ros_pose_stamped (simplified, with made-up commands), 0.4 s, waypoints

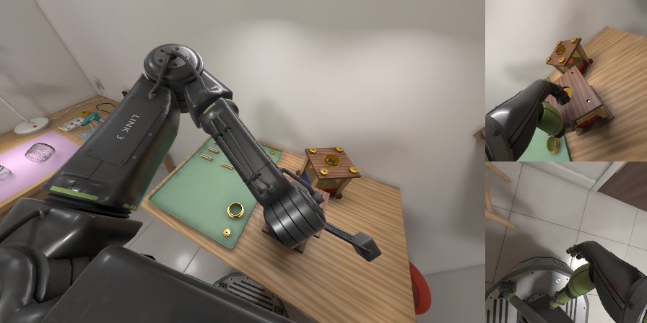R -63 -312 445, 37 52 -77, -37 -67 -64, 96, tips 15 -12 123, 21 106 124, 4 106 125, -13 107 122, -28 104 102. L 310 -47 1017, 2 -1 -100, -98 19 -2, 39, tips 15 -17 124, 23 -72 125, 6 -72 125, -10 -43 56, -22 -42 51. Base. Head 19 48. Camera 94 24 1424, 63 22 -74, 32 -95 0
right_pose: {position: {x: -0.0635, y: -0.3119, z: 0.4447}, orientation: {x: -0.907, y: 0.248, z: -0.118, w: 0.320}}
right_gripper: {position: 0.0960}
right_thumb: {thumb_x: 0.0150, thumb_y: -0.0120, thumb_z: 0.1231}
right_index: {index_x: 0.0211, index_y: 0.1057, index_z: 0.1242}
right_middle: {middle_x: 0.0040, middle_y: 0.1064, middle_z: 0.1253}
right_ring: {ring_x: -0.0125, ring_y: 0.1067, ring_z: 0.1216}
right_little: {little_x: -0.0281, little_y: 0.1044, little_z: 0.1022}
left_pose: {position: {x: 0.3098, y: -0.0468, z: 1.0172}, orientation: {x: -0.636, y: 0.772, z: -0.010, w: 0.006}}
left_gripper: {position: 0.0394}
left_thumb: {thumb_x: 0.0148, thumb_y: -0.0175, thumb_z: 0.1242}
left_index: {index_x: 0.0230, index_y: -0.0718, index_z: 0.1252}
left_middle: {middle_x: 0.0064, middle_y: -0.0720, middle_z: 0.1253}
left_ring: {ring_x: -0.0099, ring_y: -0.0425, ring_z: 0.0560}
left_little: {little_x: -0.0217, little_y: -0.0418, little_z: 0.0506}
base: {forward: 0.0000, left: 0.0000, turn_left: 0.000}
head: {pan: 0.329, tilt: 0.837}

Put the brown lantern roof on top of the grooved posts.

right_pose: {position: {x: -0.0634, y: -0.3121, z: 0.4446}, orientation: {x: -0.907, y: 0.248, z: -0.118, w: 0.320}}
right_index: {index_x: 0.0211, index_y: 0.1056, index_z: 0.1243}
right_ring: {ring_x: -0.0126, ring_y: 0.1067, ring_z: 0.1216}
left_pose: {position: {x: 0.3101, y: -0.0471, z: 1.0142}, orientation: {x: -0.636, y: 0.772, z: -0.011, w: 0.007}}
left_gripper: {position: 0.0249}
left_thumb: {thumb_x: 0.0178, thumb_y: -0.0445, thumb_z: 0.1181}
left_index: {index_x: 0.0223, index_y: -0.0590, index_z: 0.1222}
left_middle: {middle_x: 0.0054, middle_y: -0.0590, middle_z: 0.1213}
left_ring: {ring_x: -0.0100, ring_y: -0.0434, ring_z: 0.0560}
left_little: {little_x: -0.0214, little_y: -0.0418, little_z: 0.0505}
base: {forward: 0.0001, left: -0.0001, turn_left: 0.000}
